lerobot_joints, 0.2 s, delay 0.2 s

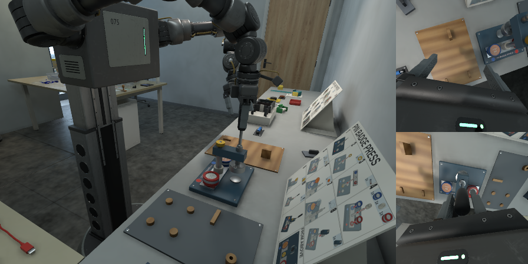R joints 110 -8 -127 73 -57 30 -30, 576 -3 233, 0 0 -100, 39 -92 0, 39. L joints 105 46 -123 125 -46 -22 -50, 507 243 196, 39 -23 -89, -50 -86 0, 110. Torso joints 813. Base. Camera 724 -625 451, -40 83 -38, 89 45 3
{"right_j1.pos": 110.0, "right_j2.pos": -8.0, "right_j3.pos": -126.5, "right_j4.pos": 72.8, "right_j5.pos": -56.8, "right_j6.pos": 30.1, "right_j7.pos": -29.5, "right_grip.pos": 35, "left_j1.pos": 105.2, "left_j2.pos": 46.5, "left_j3.pos": -122.7, "left_j4.pos": 125.5, "left_j5.pos": -46.2, "left_j6.pos": -22.1, "left_j7.pos": -49.5, "left_grip.pos": 100, "t1.pos": 813.1, "forward.pos": 0.0, "left.pos": 0.0, "turn_left.pos": 0.0}

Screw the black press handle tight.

{"right_j1.pos": 110.5, "right_j2.pos": -8.2, "right_j3.pos": -127.6, "right_j4.pos": 73.2, "right_j5.pos": -55.5, "right_j6.pos": 30.5, "right_j7.pos": -79.4, "right_grip.pos": 35, "left_j1.pos": 105.2, "left_j2.pos": 46.5, "left_j3.pos": -122.7, "left_j4.pos": 125.5, "left_j5.pos": -46.2, "left_j6.pos": -22.1, "left_j7.pos": -49.5, "left_grip.pos": 100, "t1.pos": 813.1, "forward.pos": 0.0, "left.pos": 0.0, "turn_left.pos": 0.0}
